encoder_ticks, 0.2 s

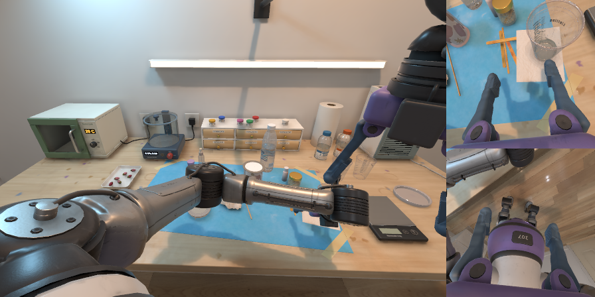R joints 116 1 -80 84 -64 102 -91, 371 67 353, 0 0 -100, 0 -100 0, 100. L joints 64 24 -75 89 23 -100 -83, 608 197 61, 52 44 -73, 65 -76 1, 84. Torso joints 203. Camera 102 67 519, 60 64 -48, 73 -69 0
3369,2055,1139,3006,1315,3207,1007,100,2772,2321,1194,3060,2315,911,1105,84,203

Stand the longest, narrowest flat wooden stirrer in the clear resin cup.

3369,2055,1139,3005,1314,3207,1007,100,2754,2384,1224,3115,2379,915,1088,84,203
